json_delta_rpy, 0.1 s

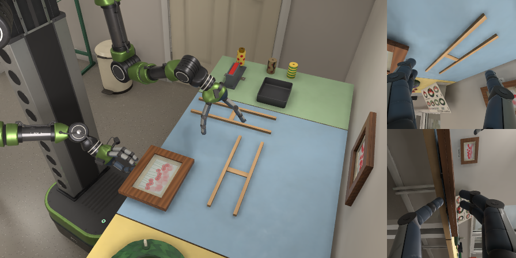R 379 -83 779, 98 17 -3, 3 1 100, 30, tips 0 -24 145, 12 23 146, -12 23 146. L 600 174 888, 52 -30 -80, 68 71 17, 126, tips 0 75 145, 12 -74 146, -12 -74 147. Base. Camera 994 -627 1722, -39 60 -69, 84 54 0

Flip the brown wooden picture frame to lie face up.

{"right": {"position": {"x": 0.3, "y": -2.3, "z": 3.9}, "rotation": {"roll": -0.2, "pitch": 3.1, "yaw": -0.1}, "grip": 0.28}}
